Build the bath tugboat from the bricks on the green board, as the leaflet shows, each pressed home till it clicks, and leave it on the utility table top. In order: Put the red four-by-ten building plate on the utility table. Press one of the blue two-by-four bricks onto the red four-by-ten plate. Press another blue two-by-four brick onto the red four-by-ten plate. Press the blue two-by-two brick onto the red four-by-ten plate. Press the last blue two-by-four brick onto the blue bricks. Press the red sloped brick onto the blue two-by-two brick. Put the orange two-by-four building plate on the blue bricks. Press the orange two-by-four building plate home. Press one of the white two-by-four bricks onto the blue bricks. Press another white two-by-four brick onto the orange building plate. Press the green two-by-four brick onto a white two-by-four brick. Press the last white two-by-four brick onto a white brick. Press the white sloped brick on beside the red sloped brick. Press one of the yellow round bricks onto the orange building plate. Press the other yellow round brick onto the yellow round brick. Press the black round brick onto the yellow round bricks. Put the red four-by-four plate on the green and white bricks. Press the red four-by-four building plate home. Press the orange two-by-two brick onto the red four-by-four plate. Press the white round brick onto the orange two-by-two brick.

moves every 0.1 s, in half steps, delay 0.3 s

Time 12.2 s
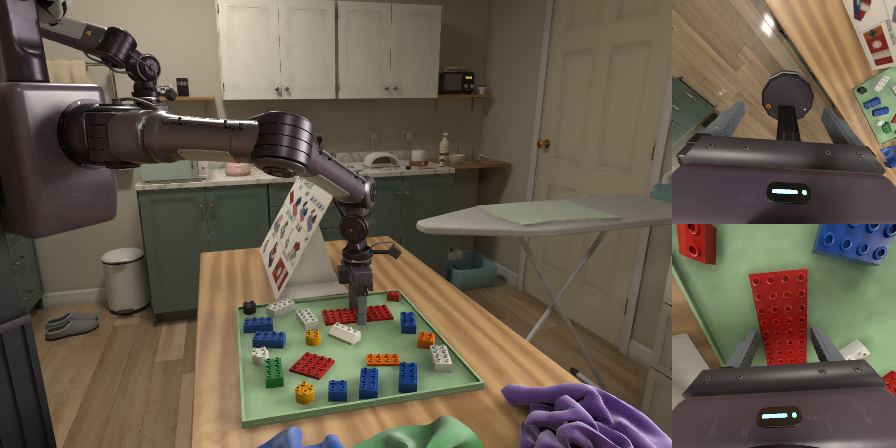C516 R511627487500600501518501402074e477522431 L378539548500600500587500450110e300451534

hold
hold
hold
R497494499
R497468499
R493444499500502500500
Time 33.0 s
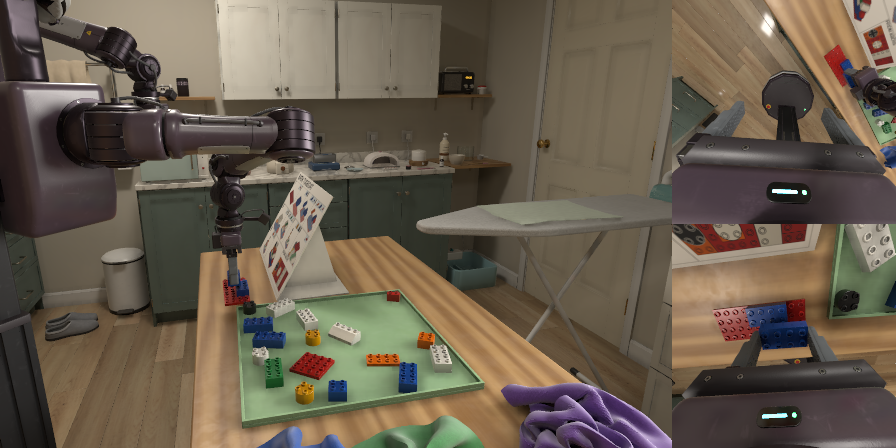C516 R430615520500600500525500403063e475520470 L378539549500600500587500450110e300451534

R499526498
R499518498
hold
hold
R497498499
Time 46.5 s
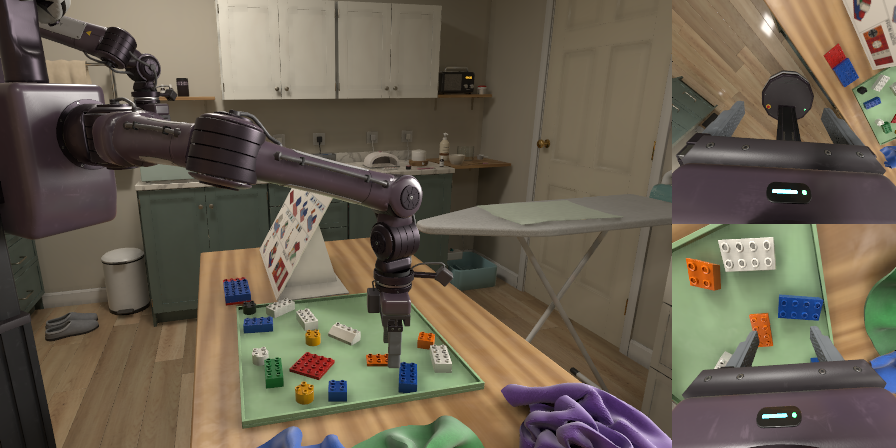C516 R527617427500600500493500400073e463521401 L378539549500600500587500450110e300451535

hold
R497498499500500500500
R497496499
hold
R497500499
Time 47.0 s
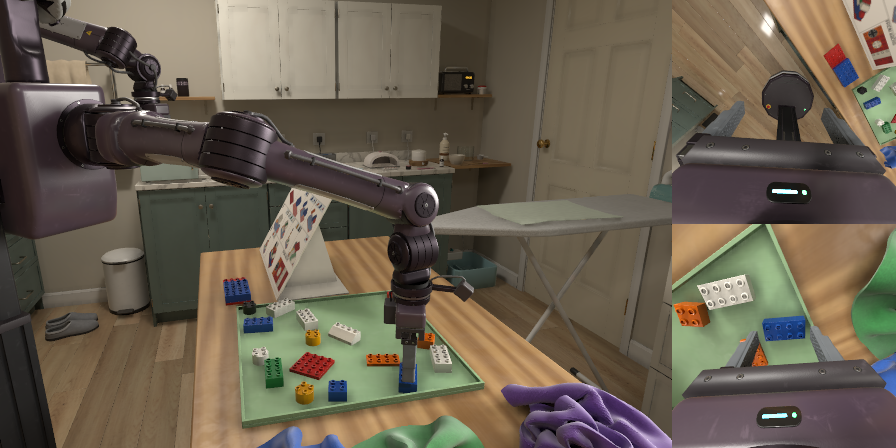C516 R531619423500600500483500401073e465521404 L378539549500600500587500450110e300451535

R497512499
R496524500
R496524500
R497516499
hold
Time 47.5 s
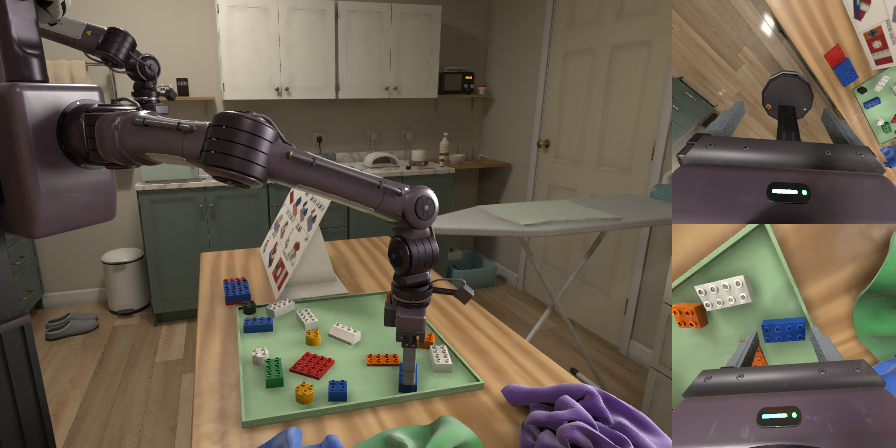C516 R531622423500600500483500401073e466521405 L378539549500600500587500450110e300451535

hold
R496498500500500500482
hold
hold
hold
hold
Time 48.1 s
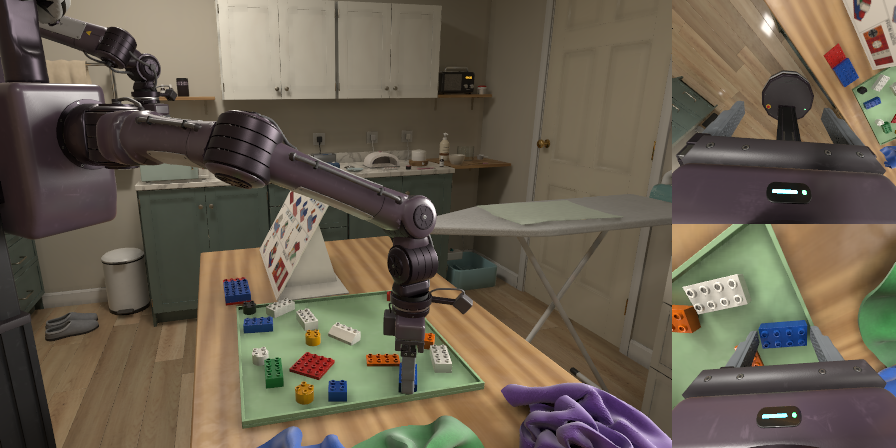C516 R531625423500600500483500401073e466521406 L378539549500600500587500450110e300451535

hold
R497492499
R497468499
R493444505500502500500
R471448523500510500500
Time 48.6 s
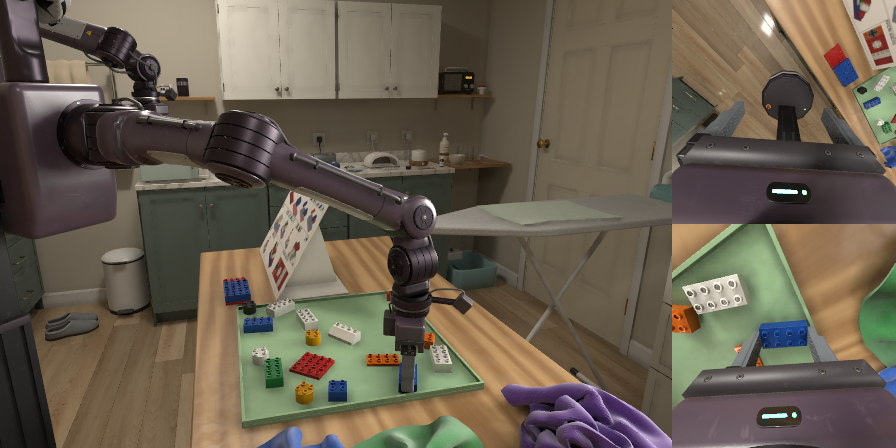C516 R531625423500600500483500401063e466521406 L378539549500600500587500450110e300451535

R447464544500516500500
R432480561500520500500
R424494571500522500500
R421500575500522500500e493492490
R420498573501522502500
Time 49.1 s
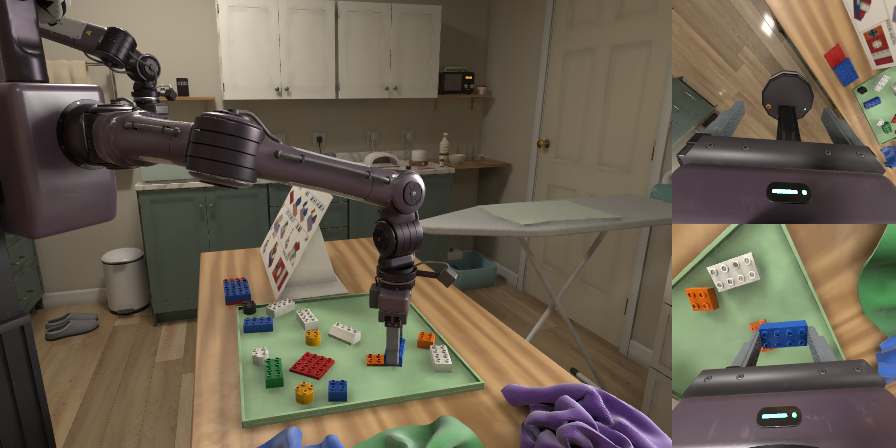C516 R521614432500600500473500404063e460520398 L378539548500600500587500450110e300451535

R422498572501522502500
R423498574500522500500
R423498576500522500500
R423498576503522501500
R424498578503522501500
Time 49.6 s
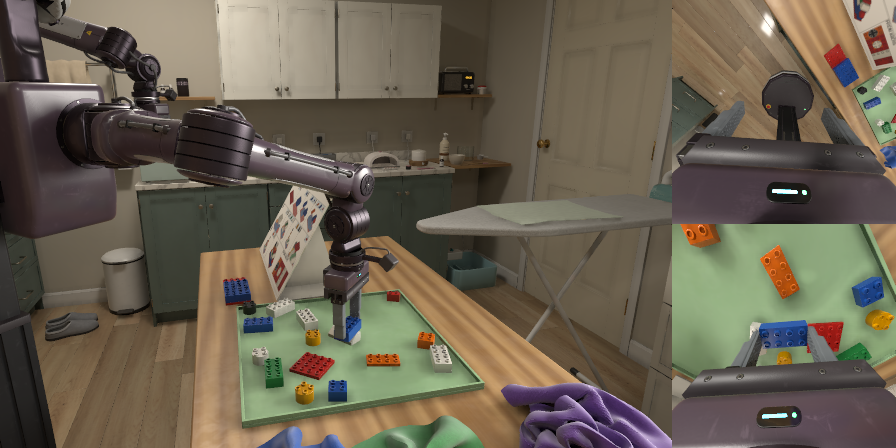C516 R500614452501600499453500412063e459519397 L378539549500600500587500450110e300451535

R424498578501522502500
R426498577500522500500
R426498577500524500500
R427498579500524500500
R428498581500522500500
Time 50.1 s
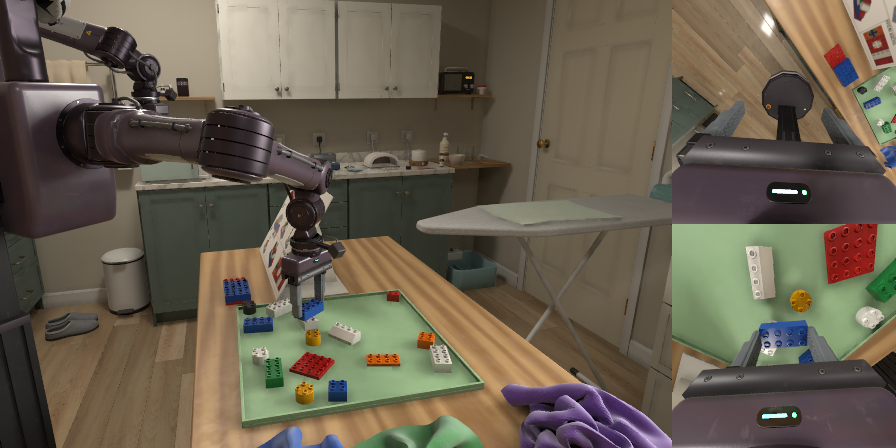C516 R480614474500600500436500423063e467520406 L378539549500600500587500450110e300451535

R428498581501522502500e539502592
R430498580501522502500e533496599
R432496581502522499500
R430498580500524500500
R430498582500524500500
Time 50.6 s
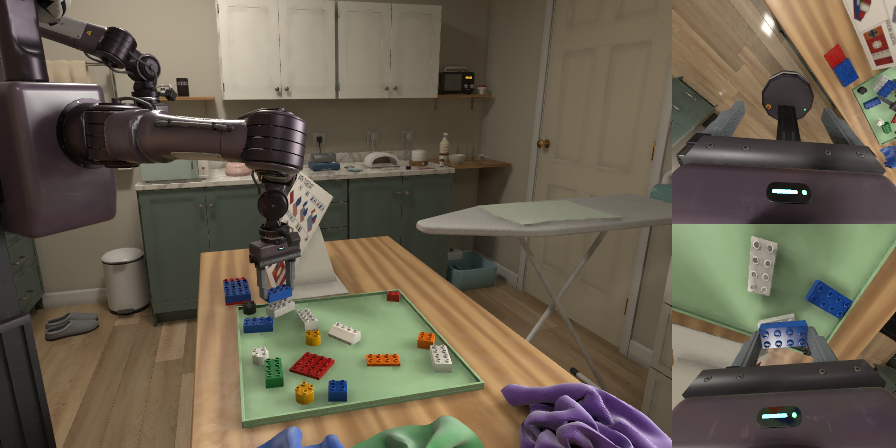C516 R461614496500600500421500439063e477520429 L378539549500600500587500450110e300451535

R430498582500522500500
R431496583500522500500e489494618
R433498583501522502500e479484615
R438498578502522499500e473488605
R443500570502520499500e468496589
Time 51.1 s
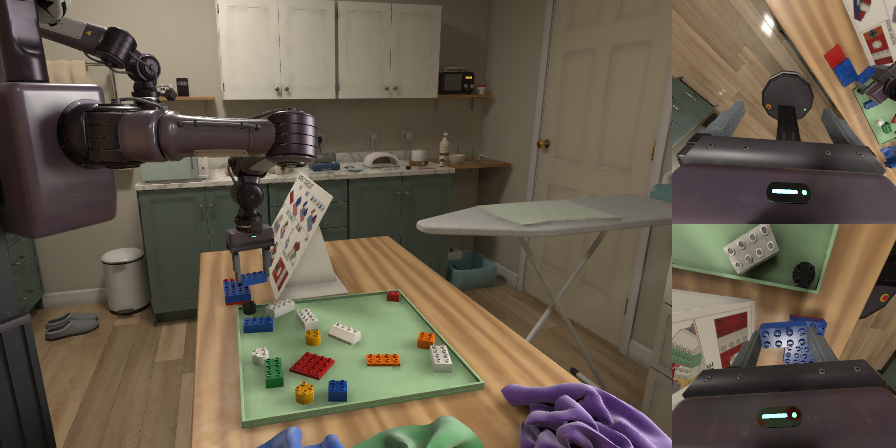C516 R442614519500600499410500457063e478521461 L378539549500600500587500450110e300451534

R458510550502514499500e472502568
R474520531500510500500
R488528514
R497532503
R499528498
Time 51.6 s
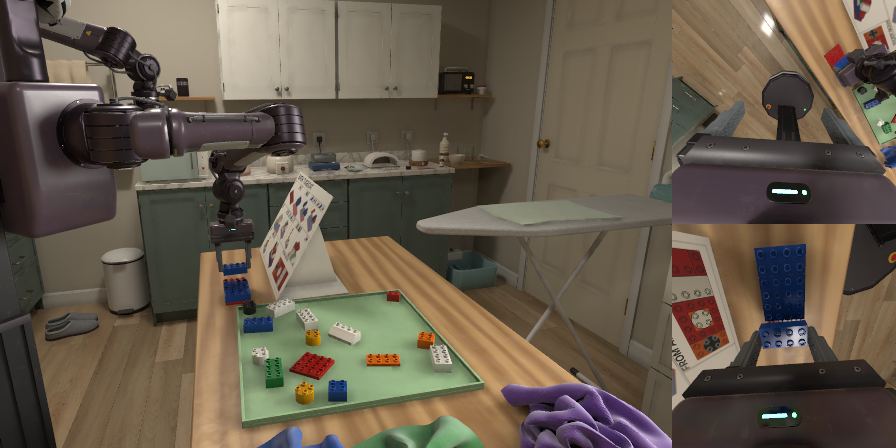C516 R429617535501600499404500472063e471520482 L378539549500600500587500450110e300451534

R499518498
R499508498
hold
hold
hold
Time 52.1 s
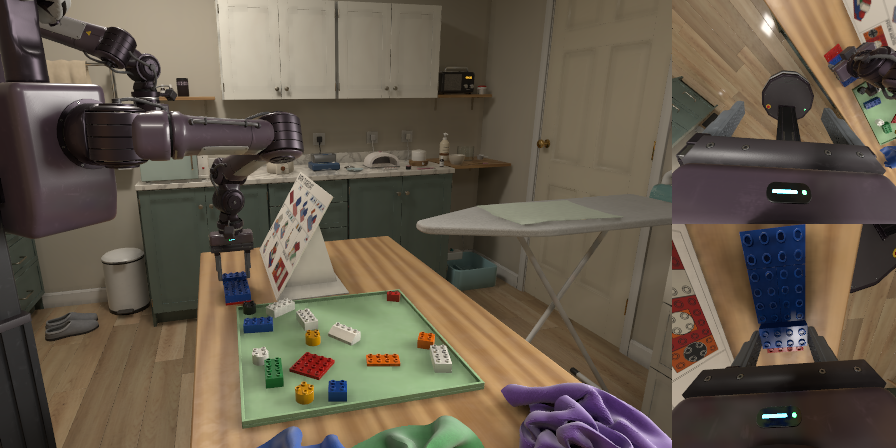C516 R429623536500600499404500473063e470523484 L378539549500600500587500450110e300451534

hold
hold
R501500497
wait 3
R498498496
R500500496
R500502496
R499506498
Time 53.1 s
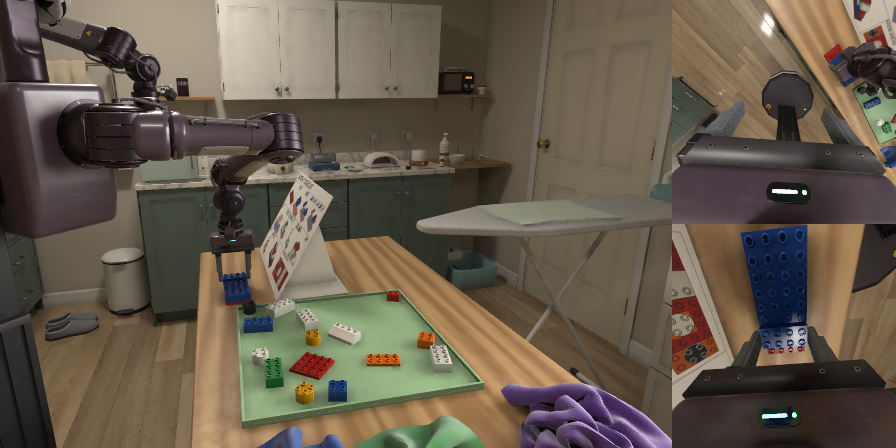C516 R429623536500600499404500473063e470523483 L378539549500600500587500450110e300451534

R497510499
R497514499
R499518498
R499524498
hold
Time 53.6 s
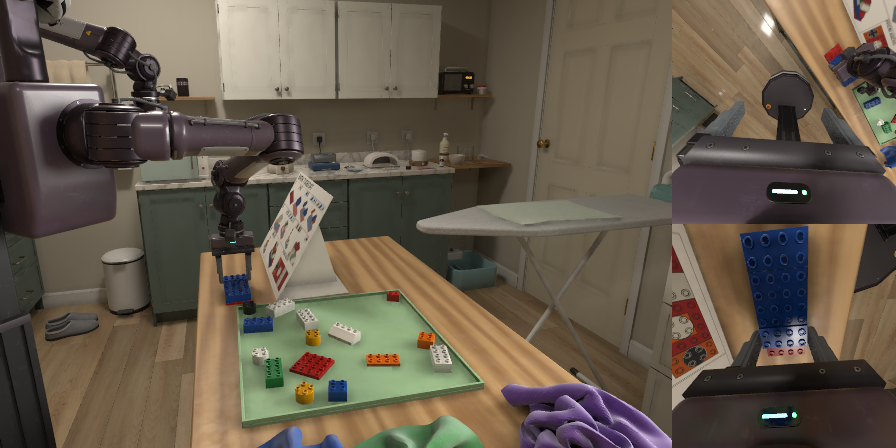C516 R430624536500600500404500473063e470524483 L378539548500600500587500450110e300451534

hold
hold
R499508498501500502510
R499500498
hold
R497498497
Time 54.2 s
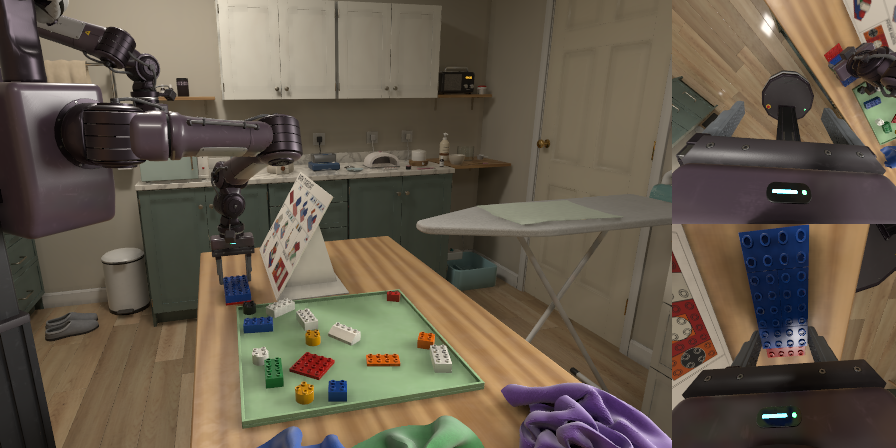C516 R430625536500600500404500473063e470525483 L378539549500600500587500450110e301451535

hold
R497494497
R497478499
R502462495500500500470
R517462469499502498500
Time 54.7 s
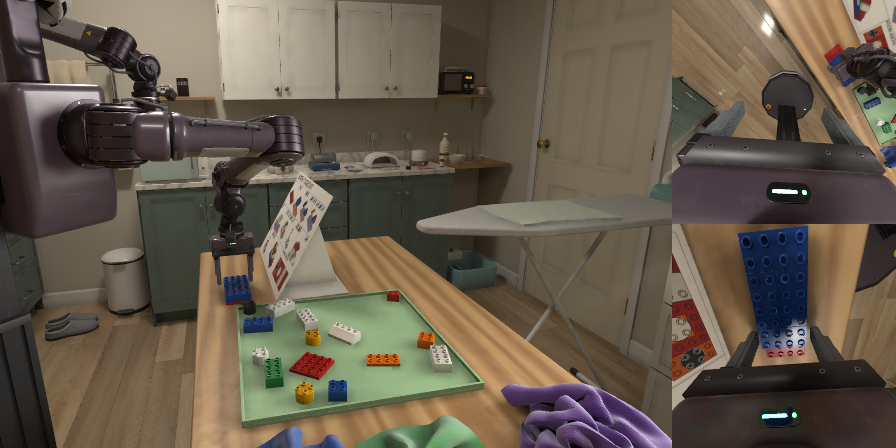C516 R430625535500600500404500473073e470524482 L378539549500600500587500450110e300451534

R533470440500504500500e528476438
R544482419500506500500
R549494410500506500500
R552500406500506500500
R552500406500506500500
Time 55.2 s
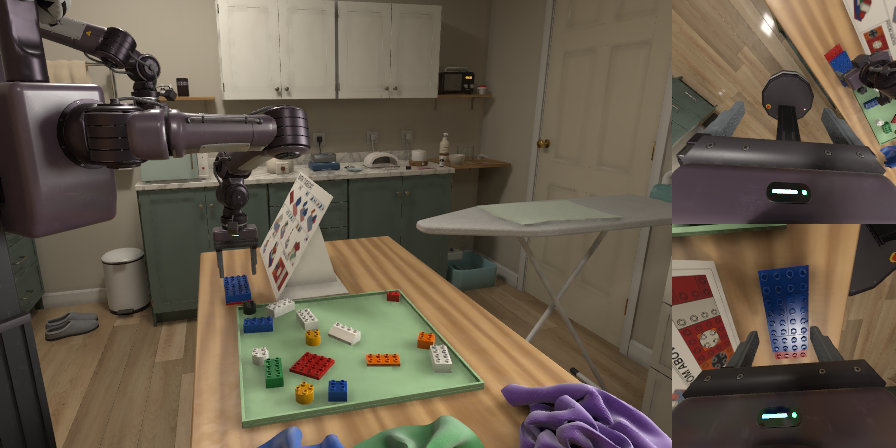C516 R436617524500600500403500476059e476519469 L378539549500600500587500450110e300451534

R550498407499506498500
R550498407499506498500
R550498407498506501500
R550500407498506501500
R550500407500506500500
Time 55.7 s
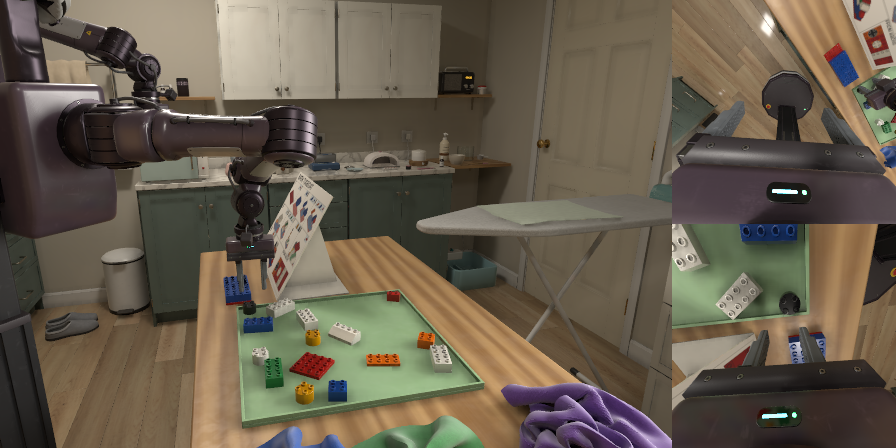C516 R451617499500600501402500481043e478520436 L378539549500600500587500450110e300451534

R552498406499508498500
R550498407499508498500e441506401
R551498409500506500500e436510410
R551500409500506500500e438502424
R550500407499506498500e442488440
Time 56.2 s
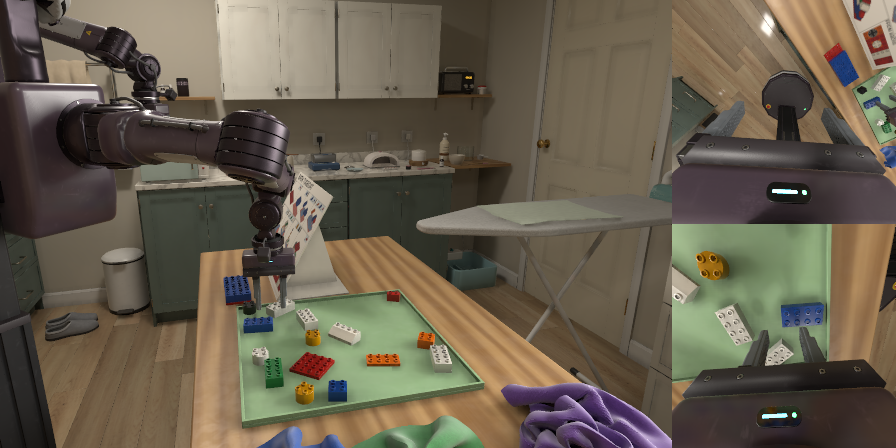C516 R465617473500600500401500487043e465521404 L378539548500600500587500450110e300451535

R550498407499506498500e444488450
R551496409500506500500e450490458
R552498406500506500500e455492465
R552498406499506498500e463494474
R550498407499508498500e471494484
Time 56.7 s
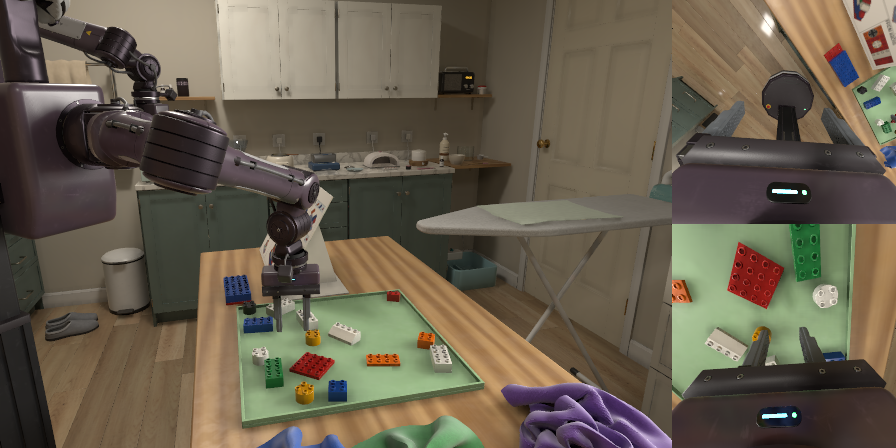C516 R480616448500600501400500493043e449520387 L378539549500600500587500450110e300451535

R549498410500508500500e480492489
R547500415500506500500e489494494
R543502423499504498500e495500498
R532510441499504498500
R519516462
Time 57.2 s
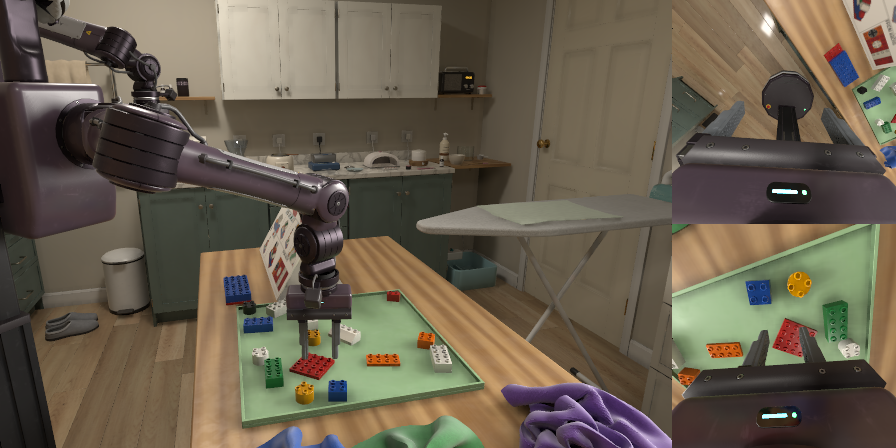C516 R494617423499600501400499499043e441518382 L378539549500600500587500450110e300451535

R507512482
hold
hold
hold
hold
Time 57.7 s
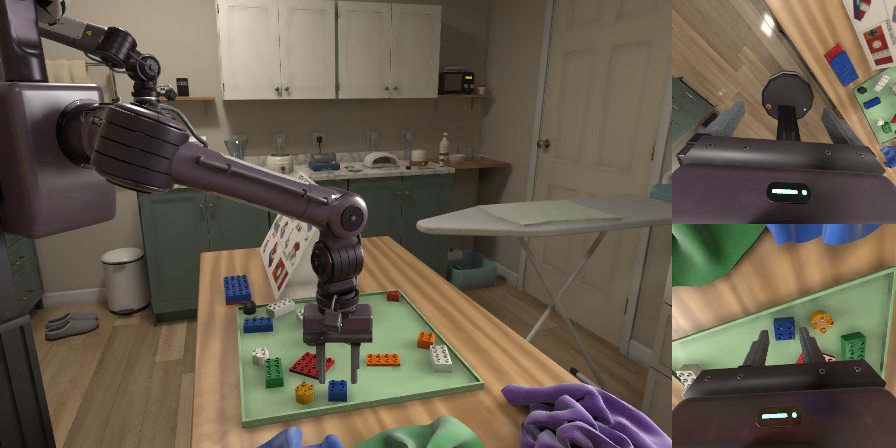C516 R500620414500600500400500501043e441518382 L378539549500600500587500450110e300451535

hold
hold
R496498502
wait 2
R497498499500502500500
hold
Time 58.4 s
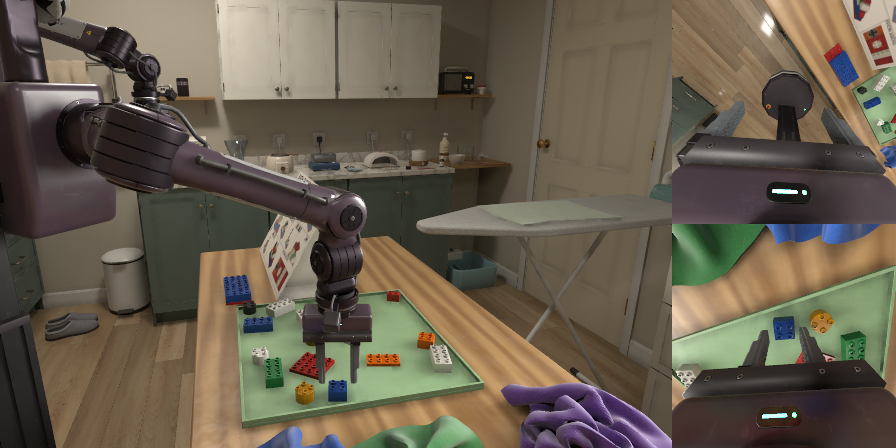C516 R499620414500600500400500501043e441518382 L378539549500600500587500450110e300451535

R497506499
R497520499
R498528501
R497522499
R497512499
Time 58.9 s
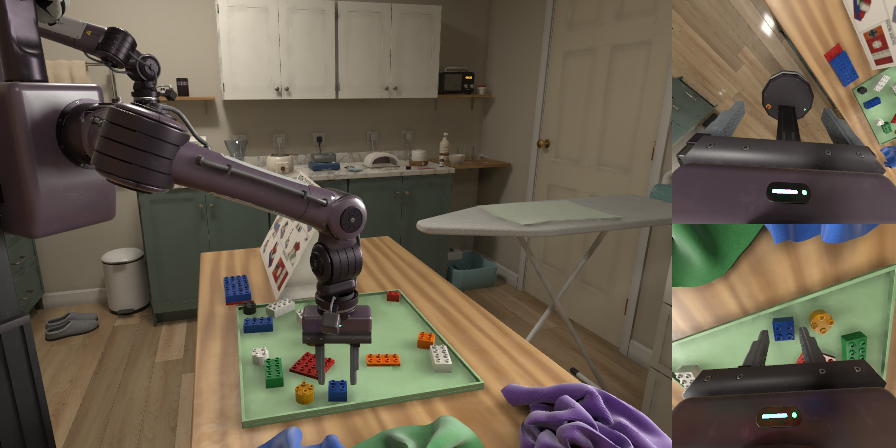C516 R499622414500600500400500502043e442518382 L378539549500600500587500450110e300451535

hold
hold
R497498499500500500479
hold
hold
hold
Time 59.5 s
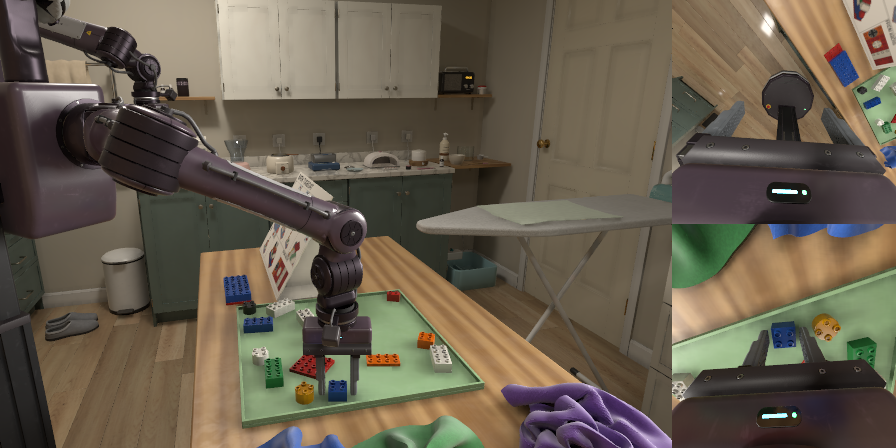C516 R499625414500600500400500502043e443519383 L378539549500600500587500450110e300451535

hold
hold
R497492499
R497468499
R493446505e483496492
R480450530500498500500
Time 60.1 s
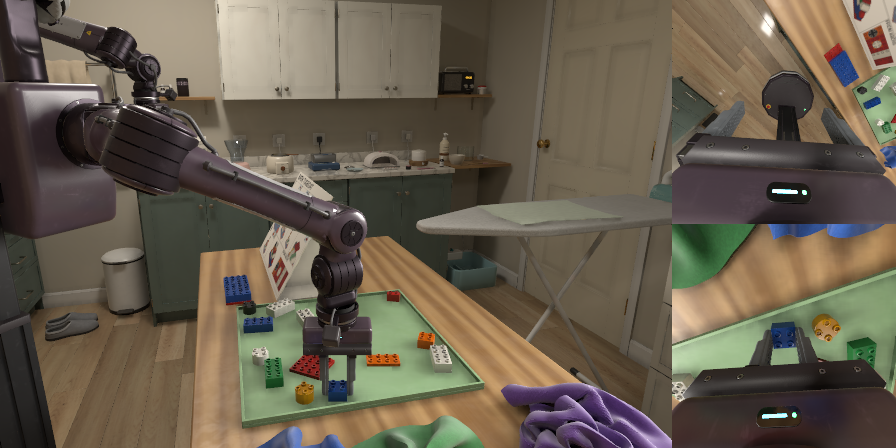C516 R499625414500600500400500502031e443519383 L378539549500600500587500450110e300451535

R466466558500496500500
R456482575500494500500e509490505
R450492588500494500500e523484514
R448498592500494500500e533492521
R447500590500494500500e536508524
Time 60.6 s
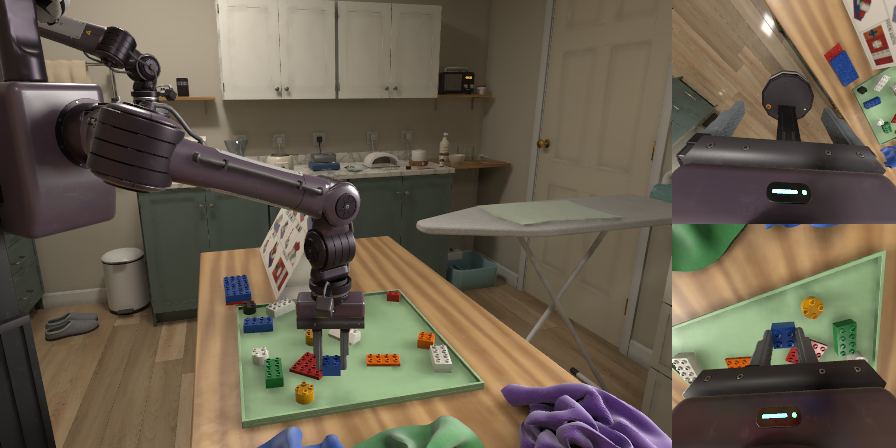C516 R494615422500600500400500500031e441517382 L378539548500600500587500450110e300451535

R447498590500494500500
R447498590500494500500
R447498590501494502500
R447498590501494502500
R448498592502494499500
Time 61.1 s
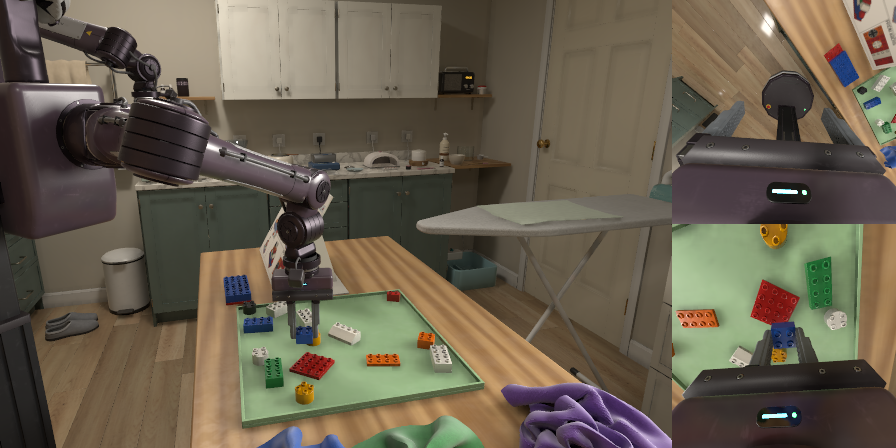C516 R481615448500600500400500494031e451517389 L378539549500600500587500450110e300451535

R448498592502494499500
R449498589500494500500
R449498589500494500500
R447498590500494500500
R447498590501494502500e547504611
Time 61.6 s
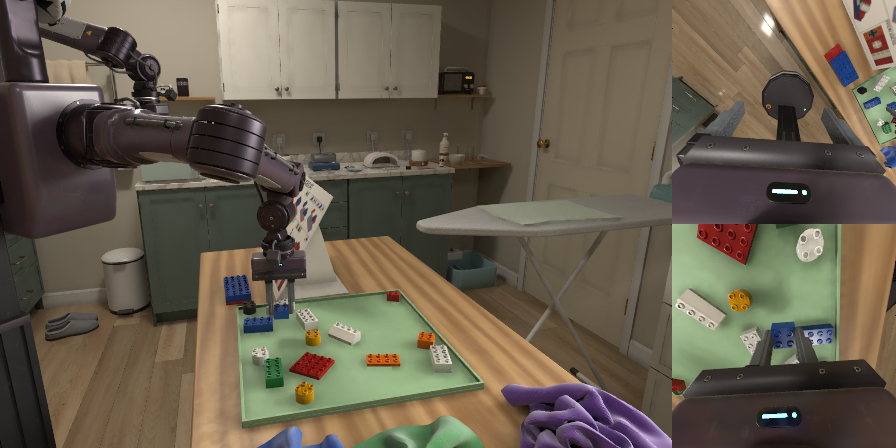C516 R467615473500600500401500488031e467520407 L378539549500600500587500450110e300451534

R447496590501494502500
R449496591502494499500
R446500588502494499500
R447498590500494500500
R447496590500494500500e494500620
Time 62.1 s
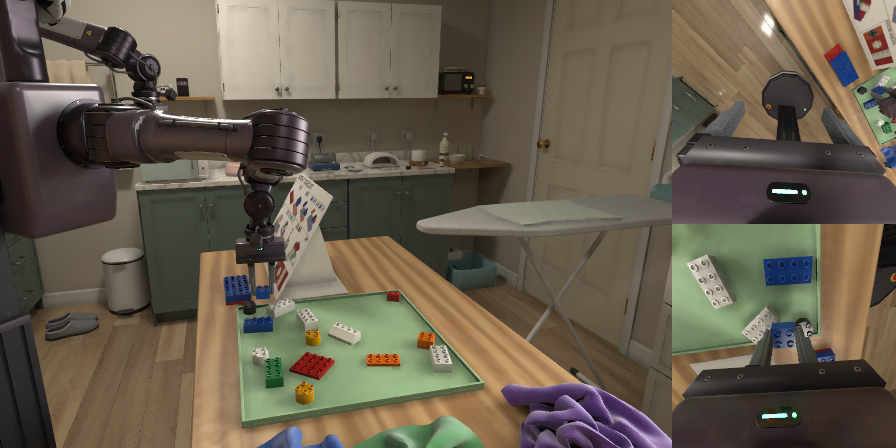C516 R453614498500600500401500483031e478521437 L378539549500600500587500450110e300451535

R447496590502494499500e484486617
R447498590502494499500e477476614
R450498588500494500500e465484608
R453500583500496500500e464496595
R456502575502496499500
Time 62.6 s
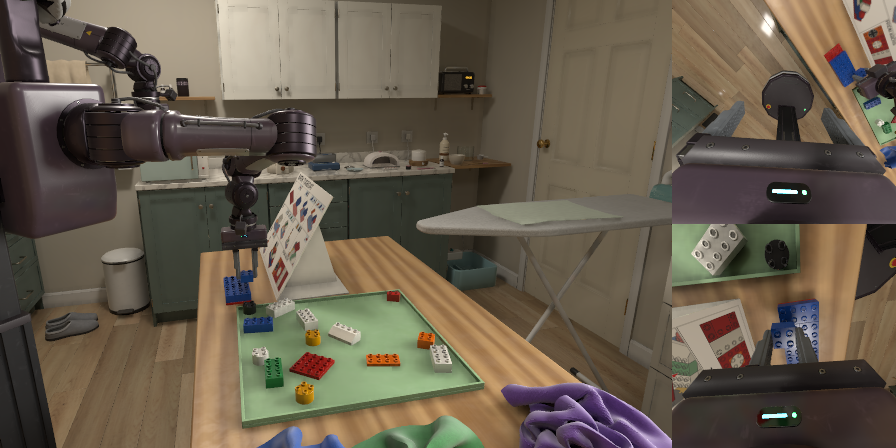C516 R439615523500600500403500477031e476519469 L378539549500600500587500450110e300451534

R466510553502496499500
R479518533
R491528515501498502500
R497532503
R499526498
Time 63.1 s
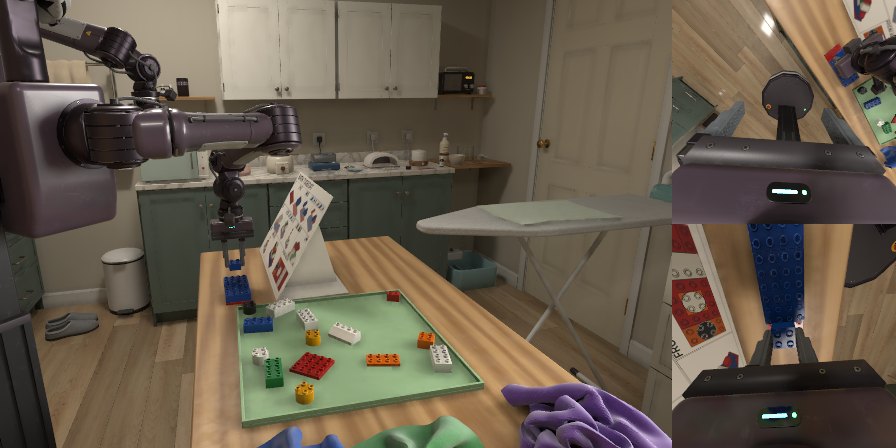C516 R428616543500600500404500474031e467520488 L378539549500600500587500450110e300451534

R499518498
R499508498
hold
hold
hold
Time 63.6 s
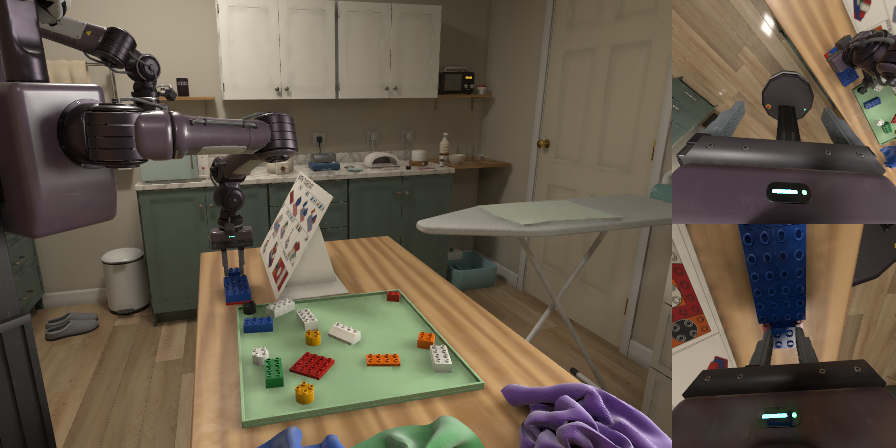C516 R427623544499600500404499473031e466524489 L378539549500600500587500450110e300451534

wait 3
R502500495
R501500493
R500504494
R498506496
R499510498
R497510499
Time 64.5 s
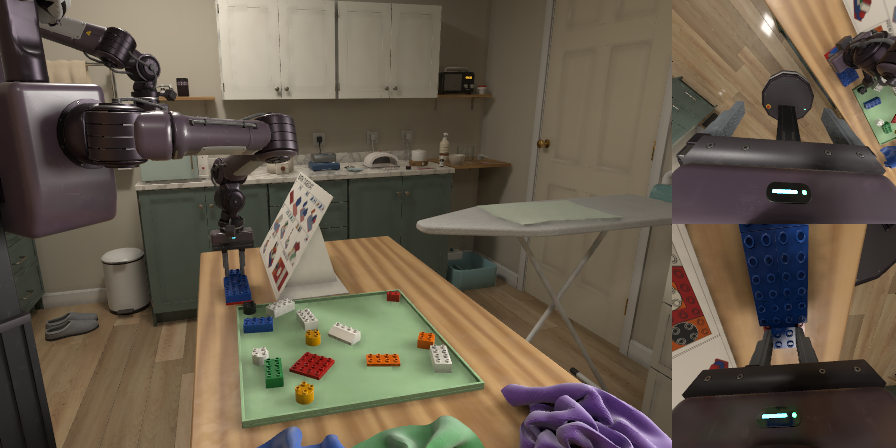C516 R428624543500600500404500473031e467524489 L378539549500600500587500450110e300451534

R499514498
R499516498
R499512498
hold
hold
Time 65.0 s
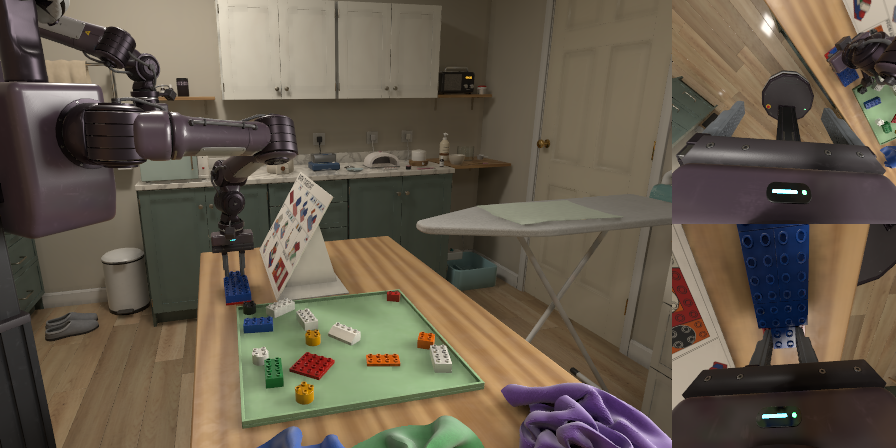C516 R428625543500600500404500473031e466525489 L378539548500600500587500450110e300451535

R499506498500500500510
R499500498
hold
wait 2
R497492497
R497474499
